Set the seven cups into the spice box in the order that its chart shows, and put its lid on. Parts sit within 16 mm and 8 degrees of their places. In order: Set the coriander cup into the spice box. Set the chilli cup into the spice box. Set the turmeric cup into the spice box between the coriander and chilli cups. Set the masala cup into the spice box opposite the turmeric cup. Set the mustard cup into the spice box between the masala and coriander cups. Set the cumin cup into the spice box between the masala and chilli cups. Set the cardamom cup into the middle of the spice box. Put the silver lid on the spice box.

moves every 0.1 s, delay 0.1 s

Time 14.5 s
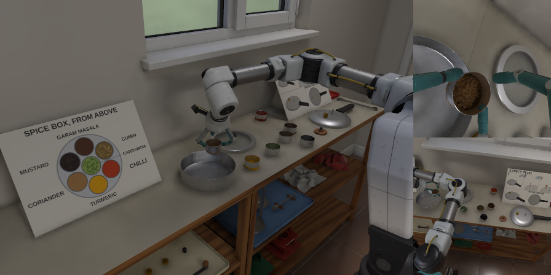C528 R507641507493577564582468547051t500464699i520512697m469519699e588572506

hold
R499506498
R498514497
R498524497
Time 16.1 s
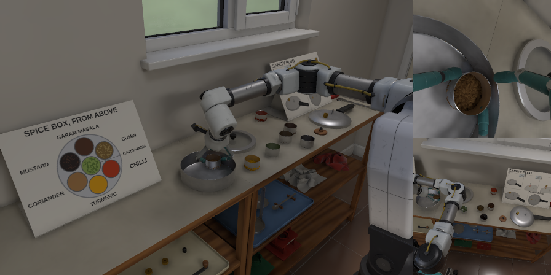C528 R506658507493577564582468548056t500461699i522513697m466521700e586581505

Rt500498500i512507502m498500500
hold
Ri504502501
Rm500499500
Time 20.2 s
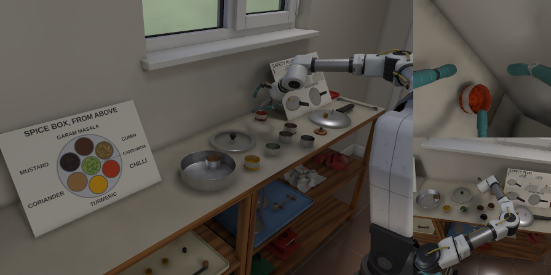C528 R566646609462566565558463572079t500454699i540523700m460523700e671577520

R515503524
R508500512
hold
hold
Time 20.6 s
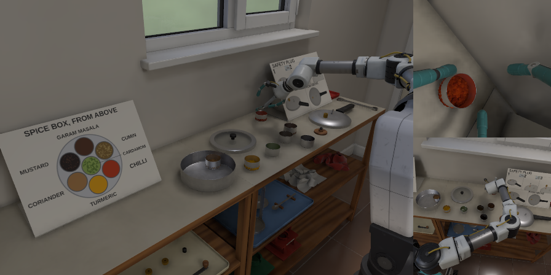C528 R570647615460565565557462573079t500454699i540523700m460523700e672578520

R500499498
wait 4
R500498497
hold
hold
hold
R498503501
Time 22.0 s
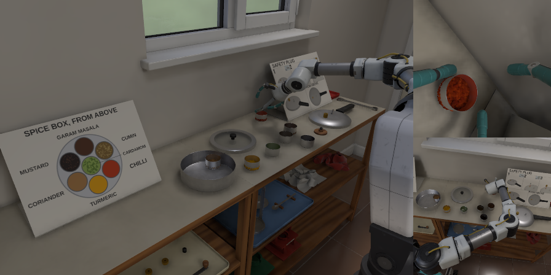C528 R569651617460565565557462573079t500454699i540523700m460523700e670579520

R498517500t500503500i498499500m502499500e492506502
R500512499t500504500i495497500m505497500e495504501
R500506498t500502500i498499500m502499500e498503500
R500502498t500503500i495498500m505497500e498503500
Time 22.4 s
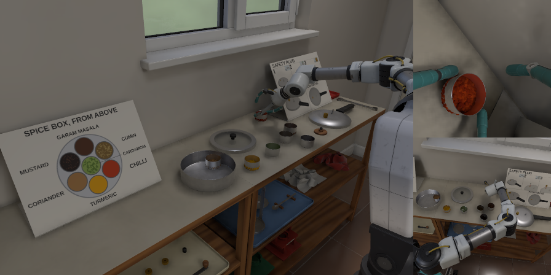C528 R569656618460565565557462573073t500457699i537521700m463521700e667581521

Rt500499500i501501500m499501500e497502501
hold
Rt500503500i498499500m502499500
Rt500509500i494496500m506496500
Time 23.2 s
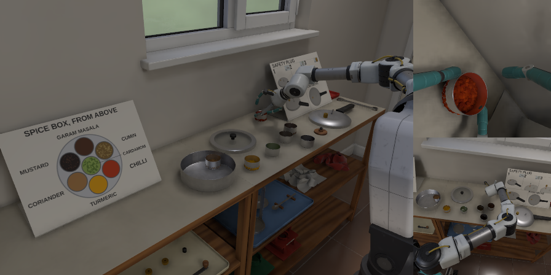C528 R569657618460565565557462573062t500461699i531518699m468520699e667581521

R500477497501499500500t500510498i492495498m511491497
R498461494501496501500t500511498i495497499m510489498
R495451489500493501500m508488498
R486454475500491500500t500509499
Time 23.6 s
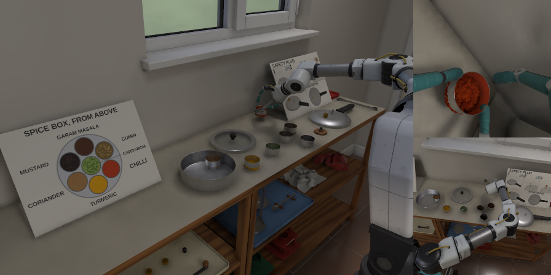C528 R568649617458564565555461574051t500463699i520511697m471521699e669579521

R476465460500489500500
R469479447500488500500
R466488442500488500500e503495499
R465493440500489500500e499494500
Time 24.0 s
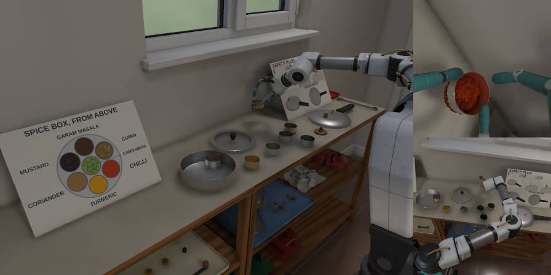C528 R560638604451564559546462580050t500463699i519511697m470521699e673576520

R464495440500489500500m508487497
R463495440500489500500
R464496440500489499500
R464497440500489499500
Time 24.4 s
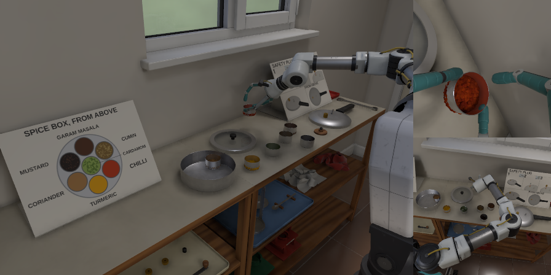C528 R547637584444564552535461585051t500463699i519511697m470520699e672574520

R464497440499489500500
R464497440499489500500e483498504
R464498440499490500500e481497504
R464498440500490500500e477497505
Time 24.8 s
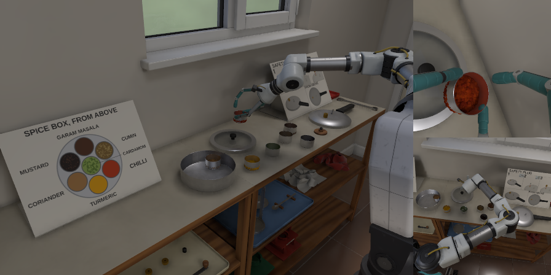C528 R534637565438564545524462589051t500463699i519511697m469520699e667574521

R464499440500490500500e476499505
R464500441500489500500e473500504
R464499441500489500500e470500503
R464499440500489500500e469500503
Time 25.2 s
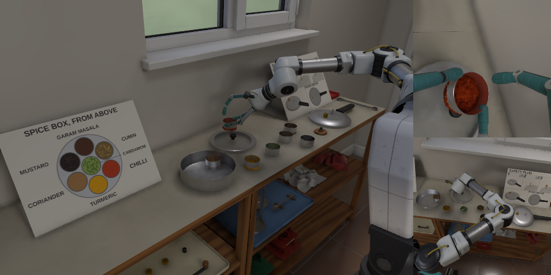C528 R521637545433564537514462591051t500463699i519511697m469520699e658573523

R464501440500490500500e465501502
R463502441500490500500e463502501
R464501441500490500500e460502499
R464502440500490500500e459503498
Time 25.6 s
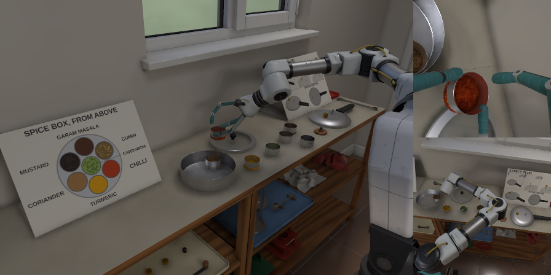C528 R508637525429564529502462592051t500463699i519511697m469520699e646573524

R464503441500490500500t500510498m508487498e459503497
R464503441500490500500e457504495
R464503441500490500500e456504493
R466503444500490501500e458504491
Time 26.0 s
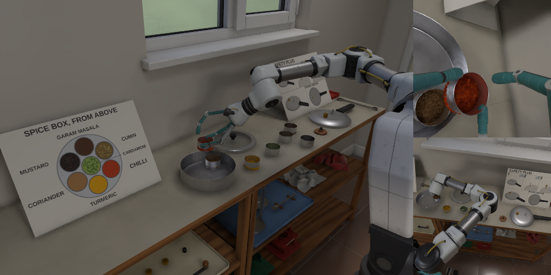C528 R494639502426565519490462592051t500464699i519511697m468519700e627573522

R469503449500491501500
R476502460500493501500
R484501472500495500500
R491500485
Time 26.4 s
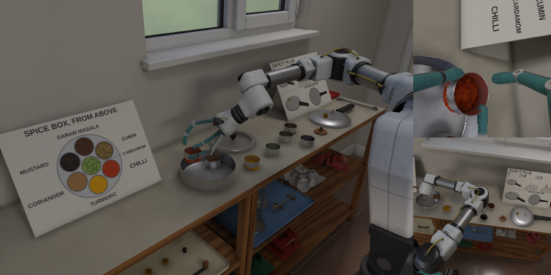C528 R485640488424564513483462591051t500464699i519511697m468519700e618574520

hold
R499499496
R500499498
hold
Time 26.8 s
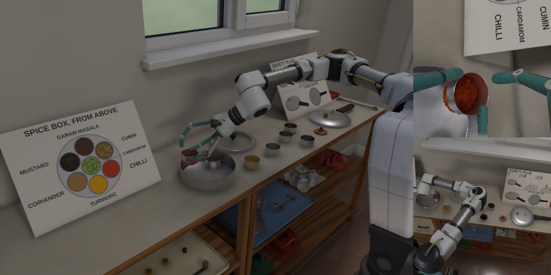C528 R483640486424564512482462590051t500464699i519511697m468519700e615575519

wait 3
R501499499
Rm511488497
hold
R500499499
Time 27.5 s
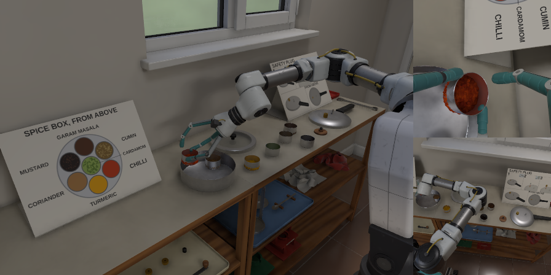C528 R484640486424564512482462590051t500464699i519511697m468519700e615575519

hold
hold
R500506498
R501514497
R501524497
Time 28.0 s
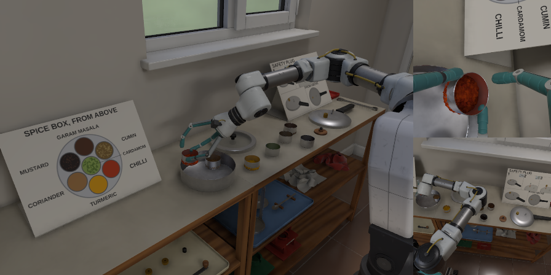C528 R484641486424564512482462591051t500464699i519511697m468519700e615575519

R500529497
R499529498
R499527498
R500522498
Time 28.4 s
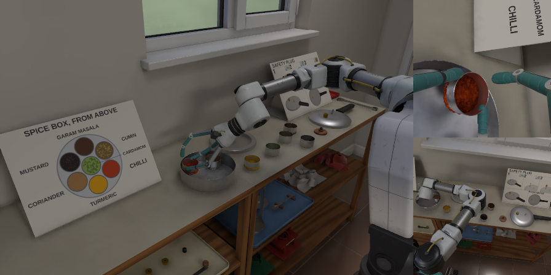C528 R484651486424564512481462591051t500464699i519511697m468519700e614581519

R500517498t500507499m508491498
R500510499t500502500m503497500
Rt500499500m499500500
Rt500499500i501501500m499500500
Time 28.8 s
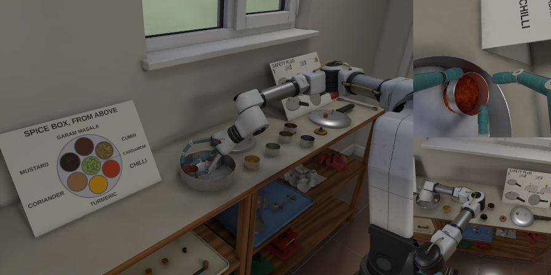C528 R483657486424564512481462590052t500463699i519511697m468520700e613585519

Rt500498500i502501500m498500500
Rt500498500i503502500m498500500
Rt500494500i508504501m494502500
Rt500494500i514508502
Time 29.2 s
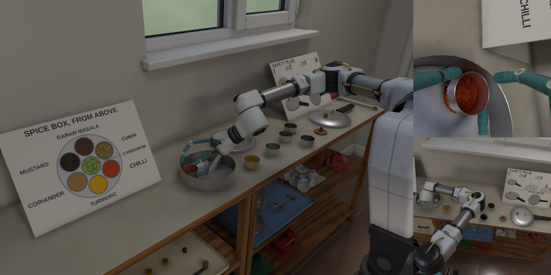C528 R484657486424564512481462590059t500460699i523513697m465521700e613585519

Rt500497500i513507502m497501500
Rt500501500i509505501m501499499
hold
hold
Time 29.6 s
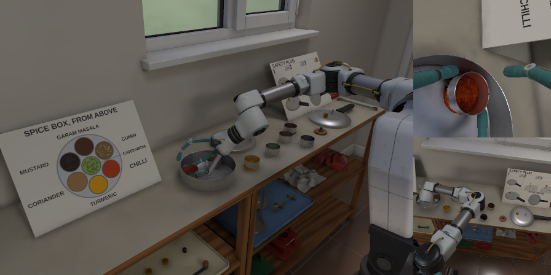C528 R484657486424564512481462590072t500457699i535520699m463522699e613585519

R500490498
R500480498500501500500
R500466498497505498500e499479501
R501459498494510497500t500497500i503502500m497501500e495475499
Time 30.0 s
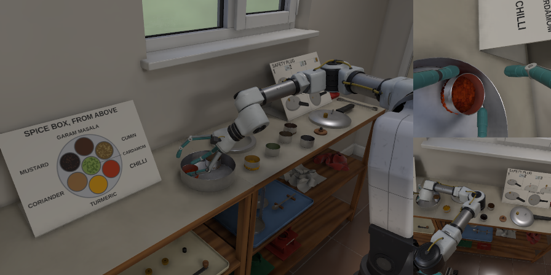C528 R484652486425565512483462591071t500457699i536520699m464521699e613582519

R504459498491515496500t500496500i504503500m496502500
R510466499490518495500
R519477502489519494500
R528485506489519494500
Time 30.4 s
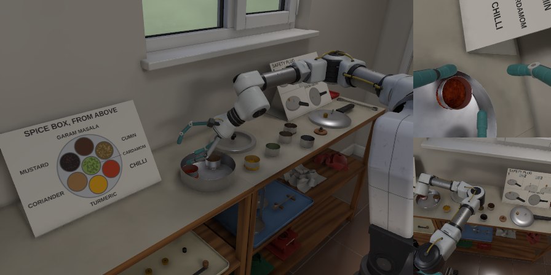C528 R486641486430569518497472596079t500454699i540523699m460523699e612576518

R535492508488519494500
R538495508488519494500
R538497509489519494500
R538498508489519494500
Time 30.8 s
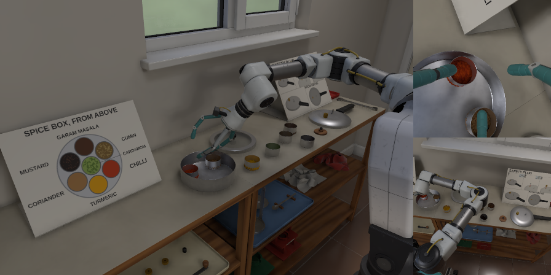C528 R500639489440577522519487597080t500454699i540523699m460523699e618574520

R538500509489520494500
R538502508488520493500e521497506
R538503509488519493500
R538504509489519494500
